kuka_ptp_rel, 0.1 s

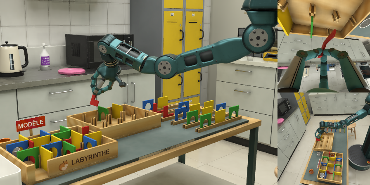R joints -13 64 50 -33 -106 -48, 747 85 168, 58 7 -81, 40 85 36, 2, tips 0 -13 152, 7 4 150, -7 4 150. Torso joints 586. Base. Camera -269 1265 486, 54 -81 -20, -83 -56 0

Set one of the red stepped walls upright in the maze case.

PTP_REL {A1 -1.98, A2 -1.11, A3 1.91, A4 -3.46, A5 -0.99, A6 -2.13}
GRIP(0.0)
